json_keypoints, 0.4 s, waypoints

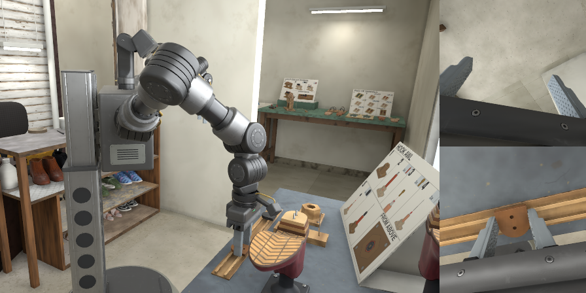R 316 -592 825, 0 0 -100, -70 -72 0, 43. L 445 385 988, 0 0 -100, 0 100 0, 110. Base. Camera 24 -1283 1281, 29 92 -25, 96 -29 4
{"right": {"points": [316.6, -591.8, 945.3, 338.5, -569.6, 825.2, 294.5, -614.6, 825.4]}, "left": {"points": [445.6, 384.6, 1107.9, 445.5, 449.6, 987.9, 445.5, 319.6, 987.8]}, "base": [0.0, 0.0, 0.000]}

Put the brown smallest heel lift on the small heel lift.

{"right": {"points": [321.6, -606.9, 1050.1, 345.7, -598.0, 930.1, 297.7, -616.5, 930.1]}}
